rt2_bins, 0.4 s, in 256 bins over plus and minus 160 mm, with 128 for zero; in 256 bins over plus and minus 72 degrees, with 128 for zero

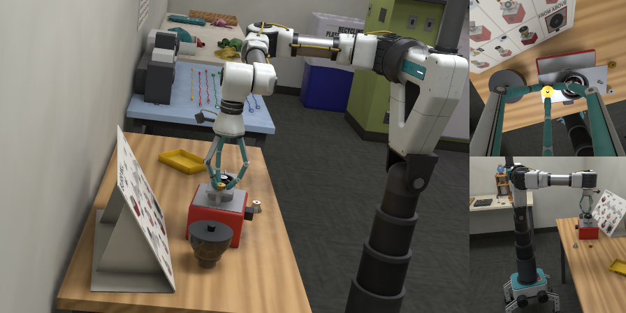R 539 -18 173, 0 0 -100, -84 -54 0, 27, tips 0 -19 197, 18 10 199, -17 10 198. Base. Camera 923 1397 772, -26 -91 -33, -96 23 14

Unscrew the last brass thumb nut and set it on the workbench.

0 128 128 131 128 128 40 209 128 126 129 130 129 128 126 129 129 128 128 128
